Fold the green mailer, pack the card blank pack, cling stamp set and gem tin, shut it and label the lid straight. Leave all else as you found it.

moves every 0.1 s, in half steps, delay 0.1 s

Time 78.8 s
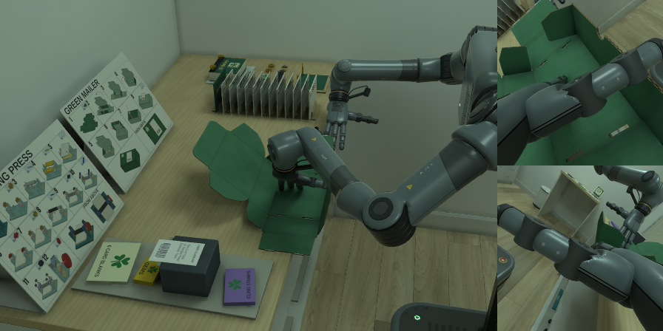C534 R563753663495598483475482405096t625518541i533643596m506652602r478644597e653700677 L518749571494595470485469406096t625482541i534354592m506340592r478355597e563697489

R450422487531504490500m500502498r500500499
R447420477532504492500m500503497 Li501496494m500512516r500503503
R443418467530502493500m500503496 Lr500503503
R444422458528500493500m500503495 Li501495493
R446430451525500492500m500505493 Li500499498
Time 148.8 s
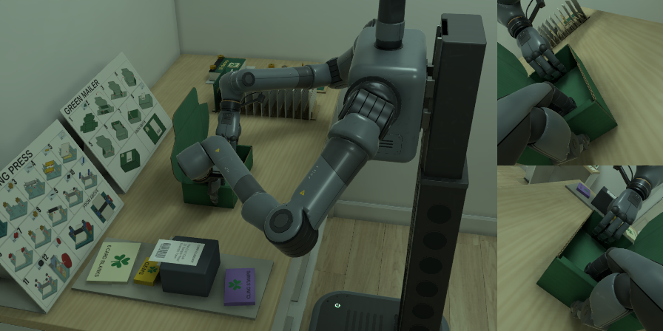C534 R478746637499600497476497403008t515538623i525561624m506564623r486561621e566705688 L467746581500600503482502402007t516460622i525438624m506436624r486435621e513699486

Rt501500499i500503500m500503500r500503500 Lt501500500i500497500m500498500r500497500
Rt501500499i500503500m500503500r500503500 Lt501500499i500497500m500497500r500497500
Rt501496499i501506500m500505500r499506500 L501502502t501504500i500495500m500494500r500495500
Rt502485500i501511501m500511501r499510500 Lt501516501i501489501m500488501r499491500
Rt503481500i501511501m500511501r499510500 Lt502521501
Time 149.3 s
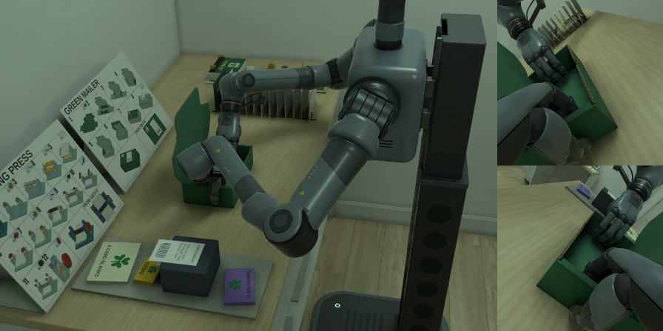C534 R479747636500600497476497403020t515532622i525567624m506570623r486567621e566705688 L467747582501600503482503402019t516466622i525432624m506430623r485430621e513699486

Rt502486501i501507501m500506501 Lt501515501i501494500m500495501
Rt500495501m500501501 Lt500506500m500500501
Rm500498501 Lm500502500
Rt500502500m500498500 Lt500499500
Rt500501500
R500496500 L500496500
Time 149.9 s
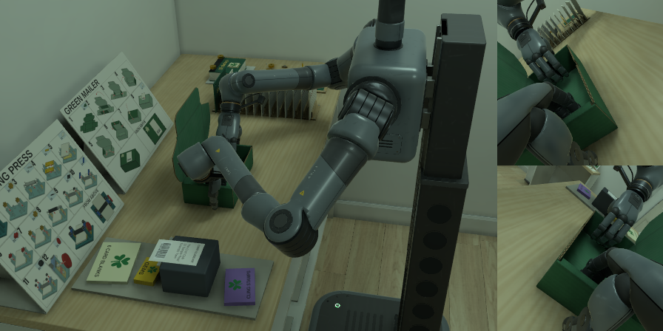C534 R479747636500600497476497403042t517517623i526576625m506576625r485576621e566705688 L467747582501600503482503402042t517483623i526424624m506424625r485424621e513699486

R500466500 L500468500
R500432500 L499434498
R500414500 L499414498
R503416503500502500500 L500414497
R513432531499510498500 L499434483502494499500
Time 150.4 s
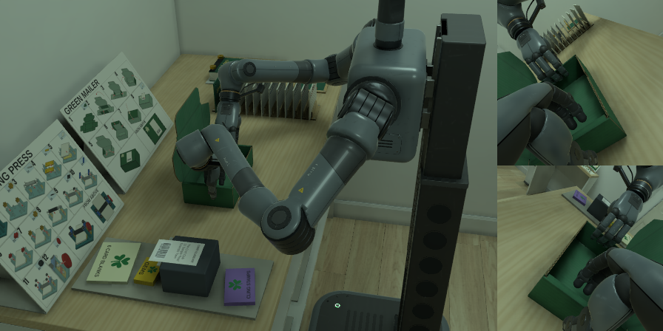C534 R478733636499600497476497403042t517517623i526576625m506576624r485576621e564701691 L467733582500600503482503402042t517482623i526424624m506424625r485424621e510694485

R527456561497518500500 L496456467502488499500
R536468574497524500500 L498468457502484499500
R537468576497524500500 L498468457502484499500
R537468576499524498500 L497468456502484499500
R535470573499524498500 L495470457502486499500
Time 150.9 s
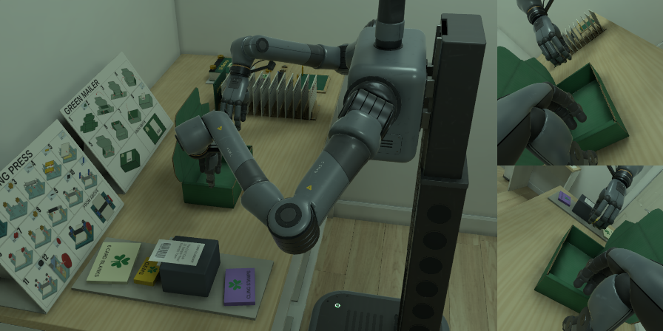C534 R486721653498600495459495409042t517518623i526576625m506576624r485576621e580695698 L466721572500600505494505400042t517482623i526424624m506424625r485424621e516688476

R521482547500516500500 L497482471502490499500
R508494519 L499494490
hold
hold
hold
